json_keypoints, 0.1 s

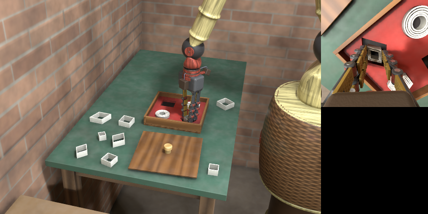R 490 -31 843, 0 0 -100, 88 -48 0, 32. Base. Camera 154 1202 1601, 30 -81 -50, -93 -36 2
{"arm": {"points": [490.2, -30.7, 963.2, 467.0, -18.5, 843.2, 512.7, -43.6, 843.1]}, "base": [0.0, 0.0, 0.000]}

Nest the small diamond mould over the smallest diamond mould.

{"arm": {"points": [490.3, -31.0, 963.7, 461.8, -15.8, 843.8, 518.2, -46.7, 843.7]}, "base": [0.2, 0.0, 0.000]}
